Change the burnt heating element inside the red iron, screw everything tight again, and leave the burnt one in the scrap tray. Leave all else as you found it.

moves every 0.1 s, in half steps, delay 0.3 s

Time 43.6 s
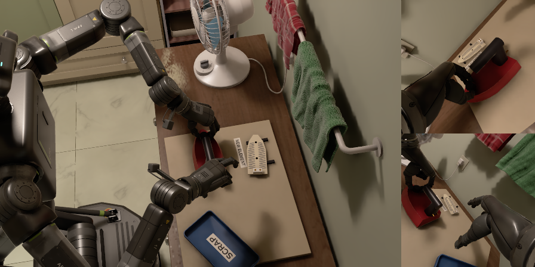C554 R495793423528593525569462561096t515488623i524605624m506606625r490540566l478539560e426786333 L484815476499600500400499497020t515470624i524435625m507435625r490460560l479460555e421747543

L497498502501396502500
L497498502500412500500
L497500502500446500500
hold
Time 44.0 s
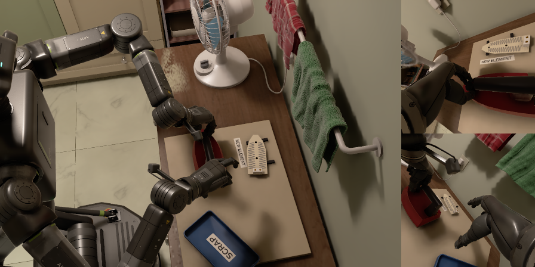C554 R496793423528593525569462561096t515488623i524605624m506606625r490540566l478539560e426786333 L484815476500600500433500426020t514471624i524436625m506435625r490459559l478459554e430751526

hold
hold
hold
L497498504t501496499i500501500m500501500
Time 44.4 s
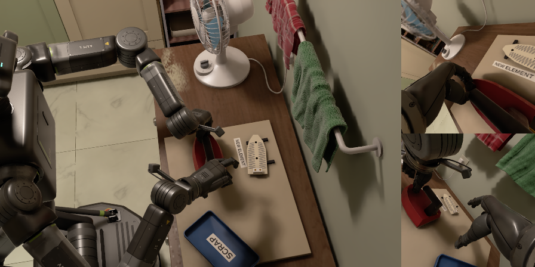C554 R496793423528593525569462561096t515488623i524605624m506606625r490540566l478539560e426786333 L484815476500600500468500405020t514471624i524436625m506435625r490458559l478459553e433754517

L496498505500504500500t500499500i500501500m500501500
L496496505500528500500t500501500i500499500m500499500
L497496504500560500500t500502500i500498500m500498500e485480547
L499494503500590500500t500502500i500497500m500497500
L498494501500608500500t500502500i500497500m500497500e467470580
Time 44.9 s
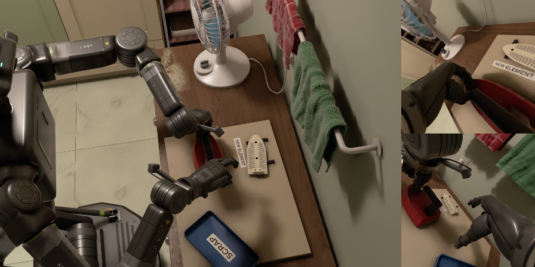C554 R495793423528593525569462561096t515488623i524605624m506606625r490540566l478539560e426786333 L484815476500600500465500406021t515472625i524435625m507435625r490458559l478459553e433754517

L498496501500616500500t500505500i500495500m500496500r500500502l500500502
L498496501499618498500t500504500m500496500r500500503e450480587
L498498501497618499500i499497500r500500504l501502503
L497498499497618499500t500495500i499503500m500503500r500501506l501502505
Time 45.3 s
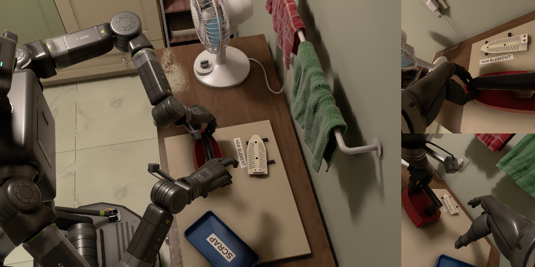C554 R495793423528593525569462561096t515488623i524605624m506606625r490540566l478539560e426786333 L484814476499600501417500445027t515475625i524432625m507432625r490458559l478459553e429750530

L496500500498604501500t500493500i500505500l501502504e461488549
L498500501499584498500i500505500m500504500
L501498502499550498500i500505500m500504500
L500498500t500497499i499501500m500501500r500500499
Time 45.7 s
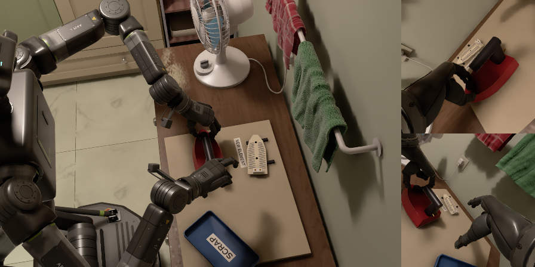C554 R495793423528593525569462561096t515488623i524605624m506606625r490540566l478539560e426785333 L484815476499600501402499522029t515475625i524431625m507431625r490459565l478461558e419747545

Lt501495498i499502499m500501499r500500497l501500498
L498496501498494501500l501500497
L498498501498470501500t501494499i500504499m500503499r500500497
L497496499500440500500r500500497l500500497
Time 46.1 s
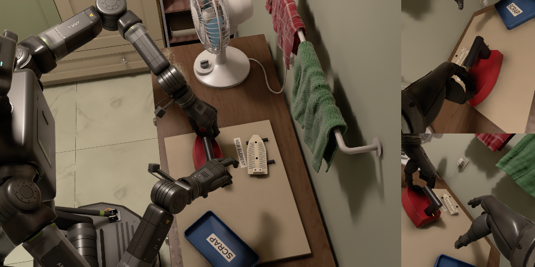C554 R496793423528593525569462561096t515488623i524605624m506606625r490540566l478539560e426785333 L484815476500600501413500550022t515471624i523434626m507434625r490460565l479461560e416745549

L497496499501414497500t500495499r500500497e527506466
L500498500501396497500r500500497l500499498
L500498500499386498500r500499498l501499498e549510431
L500498500500382500500
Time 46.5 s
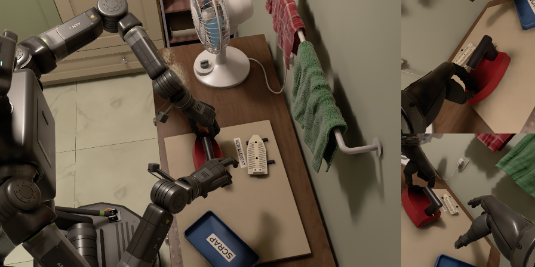C554 R495793423528593525569462561096t515488623i524605624m506606625r490540566l478539560e426785333 L484815476499600500403499525020t515469624i524434625m507434625r490460561l479461556e417746548

L499498503500382500500
L499498503500382500500t501494499r500499499l500499499e544522407
L499498503500394500500
L497498504503414501500t501495499i500501500m499500500
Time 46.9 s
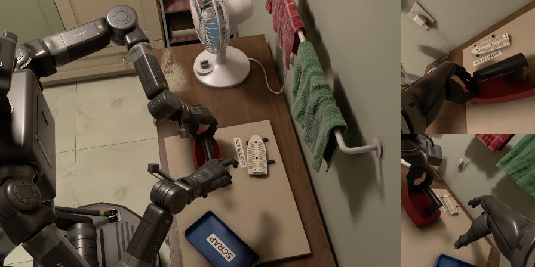C554 R495793423528593525569462561096t515488623i524605624m506606625r490540566l478539560e426786333 L484815476500600500414500450020t514470624i524435625m507435624r490459559l479460554e426749536

L497498504501446502500t501498499m499500500
L497496504500480500500t500500499i500499500m500499500r500501501l500501501
L497496504500522500500t500501500i500499500
L497496504500556500500t500501500i500498500m501498500e489478538
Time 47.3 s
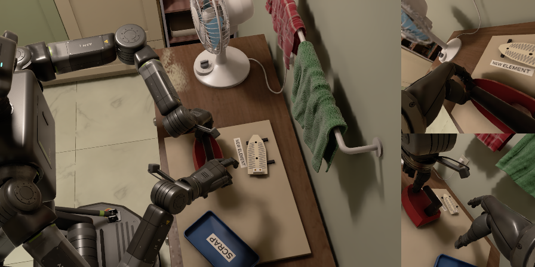C554 R496793422528593525569462561096t515488623i524605624m506606625r490540566l478539560e426786333 L484815476500600500463500407021t514471624i524435625m506435624r490458558l479459553e433753520

L498496501500586500500t500502500i500497500m500497500
L498494501498606501500t500504500i500495500m500495500
L497496502498616501500t501505500r500500502l501501502e458476588
L497496502500620500500t501503500m500497501l501502503
